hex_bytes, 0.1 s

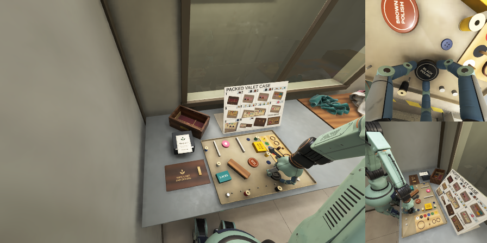R 476 646 210, 0 100 0, 100 0 4, 48, tips 0 -30 146, 28 16 146, -29 17 146. Base. Camera 665, 0 75 66, 100 0 0

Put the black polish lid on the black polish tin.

80E7EC73F80C8007F2C42800800800800800800800800800800800800
